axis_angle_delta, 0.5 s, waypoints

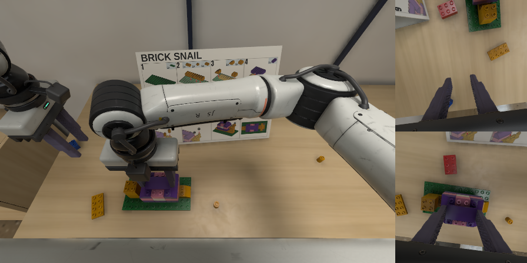R 291 100 100, 0 0 -100, -1 -100 0, 63. L 379 320 129, 0 0 -100, -100 0 0, 39. Base. Head 0 54. Camera 143 0 522, 58 0 -81, 0 -100 0

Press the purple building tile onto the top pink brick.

right position: 0.0 0.0 -1.8; rotation: 0.77 -0.64 0.08 0.8; gripper: 5.3
left position: 0.0 -0.1 0.0; rotation: 0.14 0.33 -0.93 0.6
base: 0.0 0.0 0.0
